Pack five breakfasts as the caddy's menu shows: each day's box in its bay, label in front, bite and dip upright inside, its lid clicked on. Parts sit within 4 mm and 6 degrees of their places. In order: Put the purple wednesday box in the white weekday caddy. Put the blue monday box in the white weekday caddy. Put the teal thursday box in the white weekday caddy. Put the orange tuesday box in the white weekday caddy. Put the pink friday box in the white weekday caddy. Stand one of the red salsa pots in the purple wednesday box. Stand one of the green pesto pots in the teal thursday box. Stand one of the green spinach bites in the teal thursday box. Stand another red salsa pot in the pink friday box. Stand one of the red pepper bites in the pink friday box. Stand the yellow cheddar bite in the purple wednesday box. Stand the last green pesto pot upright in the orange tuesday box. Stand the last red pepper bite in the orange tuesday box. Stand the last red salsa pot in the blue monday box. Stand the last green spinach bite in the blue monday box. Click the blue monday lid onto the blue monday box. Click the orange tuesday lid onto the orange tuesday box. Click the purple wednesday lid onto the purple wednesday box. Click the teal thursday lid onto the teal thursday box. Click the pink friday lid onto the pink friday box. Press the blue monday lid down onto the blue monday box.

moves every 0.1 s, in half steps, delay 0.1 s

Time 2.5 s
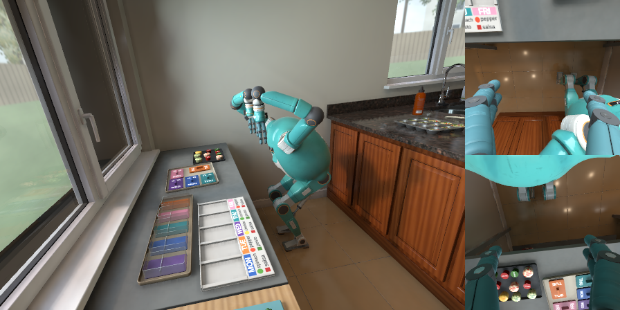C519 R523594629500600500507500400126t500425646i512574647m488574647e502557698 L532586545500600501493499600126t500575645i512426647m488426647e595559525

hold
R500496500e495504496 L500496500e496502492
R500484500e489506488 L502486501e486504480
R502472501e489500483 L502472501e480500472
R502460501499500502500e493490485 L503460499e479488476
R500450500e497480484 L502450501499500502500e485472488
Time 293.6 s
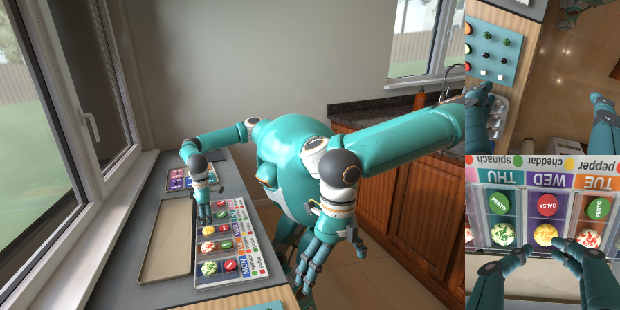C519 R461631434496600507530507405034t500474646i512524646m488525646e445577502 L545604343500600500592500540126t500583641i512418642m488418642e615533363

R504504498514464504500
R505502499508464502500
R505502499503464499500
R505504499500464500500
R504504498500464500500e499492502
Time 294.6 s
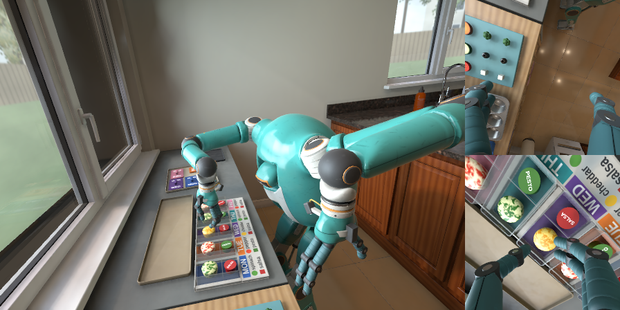C519 R463633433487599509583516447036t500473646i512526646m488526646e445575499 L545604343500600500592500540126t500583641i512418642m488418642e615533363

R503502499498466499500
R505504499498464499500
R504506500500464500500
R503506499500466500500
R503510499500470500500
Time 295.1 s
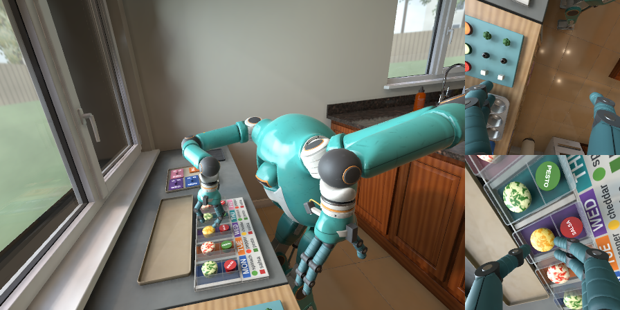C519 R464634433485599504596516478036t500473646i512526646m488526646e445575501 L545604343500600500592500540126t500583641i512418642m488418642e615533363

R503520499500482500500
R500526500
R500524500
R501518498
R501510498
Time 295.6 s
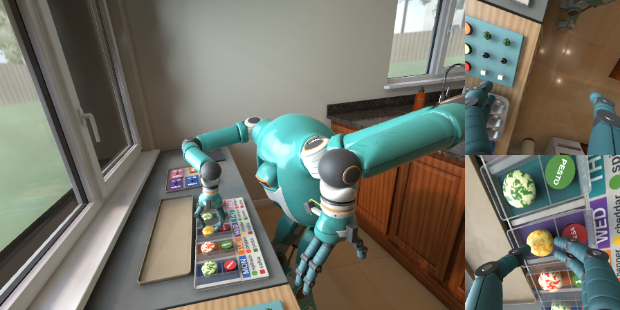C519 R464639433485599502598515489036t500473646i512526646m488526646e445578501 L545604343500600500592500540126t500583641i512418642m488418642e615533363

R500504500
hold
hold
R497500501
R495500501
R493500503
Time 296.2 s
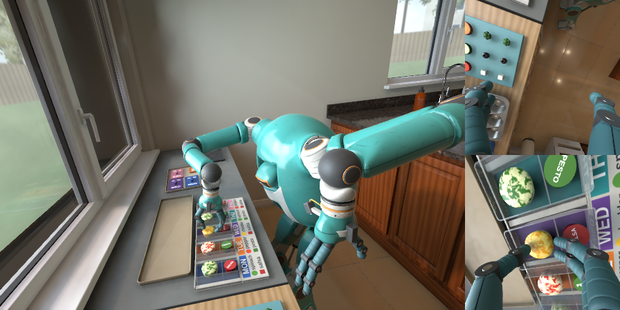C519 R464640433485599502598516488036t500473646i512526646m488526646e445578501 L545604343500600500592500540126t500583641i512418642m488418642e615533363

R493500503
R493500503
R495500501
hold
R499498502
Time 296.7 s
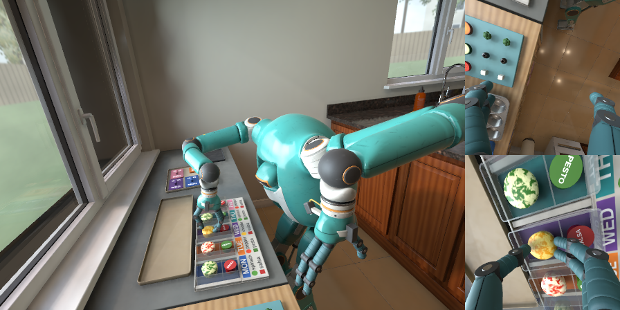C519 R463640433485599502598515489036t500473646i512526646m488526646e445578502 L545604343500600500592500540126t500583641i512418642m488418642e615533363

R500494500
R503486499
R503474499
R500464500e498472499
R500468500
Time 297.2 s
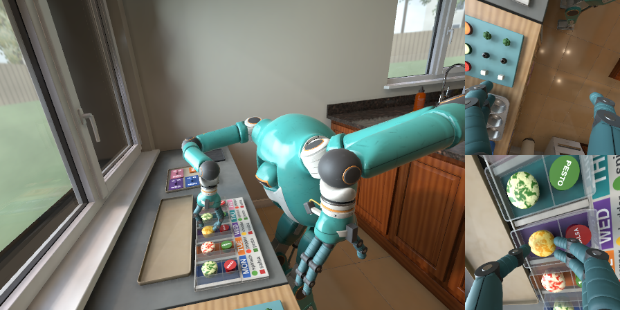C519 R463636433485599502598516488036t500473646i512526646m488526646e444575502 L545604343500600500592500540126t500583641i512418642m488418642e615533363

R500480500
R500490500
R500494500
hold
hold
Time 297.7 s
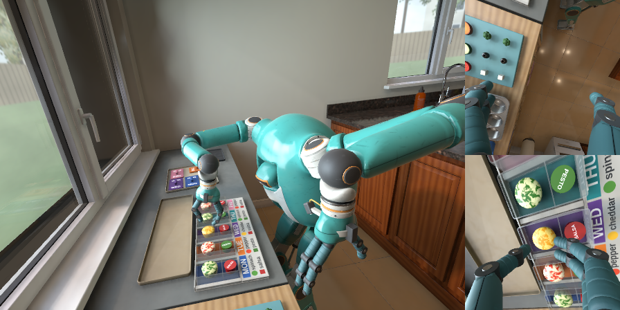C519 R463632433485599502598515488036t500473646i512526646m488526646e444573502 L545604343500600500592500540126t500583641i512418642m488418642e615533363

hold
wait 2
R504500509499492486500t500506500i500492500m500492500
R506500522501484470500i500490500m500490500
R508500537503474464500i500496500m500495500
R514500546503466464500t500506500i500495500m500495500
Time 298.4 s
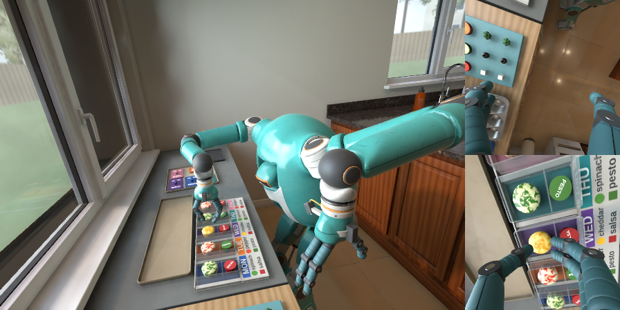C519 R464632438502600502600498500024t500478646i512519646m488519647e443575509 L545604343500600500592500540126t500583641i512418642m488418642e615533363

R517500550502464466500t500503499i500499500m500499500
R519500551501464468500t500505498i500496499m500497499
R518500552501464479500t500502500i500499500m500499500
R517500550500464493500t500504499i500498499m500497499
R515500537500472500500t500499500i500500501m500499500
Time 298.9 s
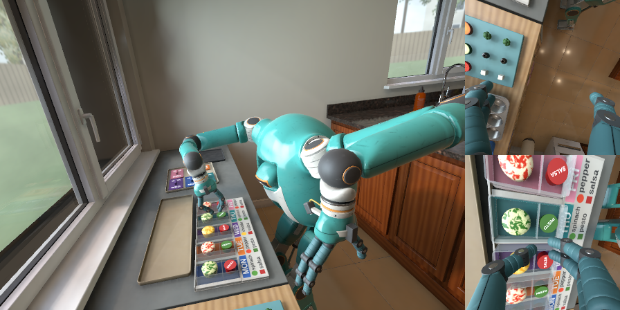C519 R470632452523597508591476533016t500483645i512516646m488516646e442579521 L545604343500600500592500540126t500583641i512418642m488418642e615533363

R512500523500482500500t500502499i500497499m500497499
R506502513500490500500t500500501i500501500m500500501
R501500505t500503500i500498500m500498500
R501500503502498501500i500499500
Rt500498501i500501501m500501501
